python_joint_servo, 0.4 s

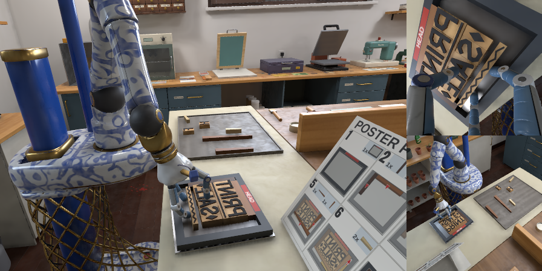R joints 61 26 -3 126 49 28 68, 311 -320 32, 35 2 -94, -93 -7 -35, 64, tips 0 -40 146, 35 20 146, -35 20 147. Torso joints 572. Base. Camera 298 -879 452, 8 92 -39, 99 -11 -4
arm.servo_j([1.061, 0.461, -0.054, 2.203, 0.854, 0.480, 1.194])
arm.gripper.move(0.064)
arm.move_thumb(0.000, -0.040, 0.146)
arm.move_index(0.035, 0.020, 0.146)
arm.move_middle(-0.035, 0.020, 0.147)
torso.move(0.572)
base.move(0.000, 0.000, 0.000)

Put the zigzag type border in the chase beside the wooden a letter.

arm.servo_j([1.033, 0.470, -0.054, 2.186, 0.851, 0.476, 1.226])
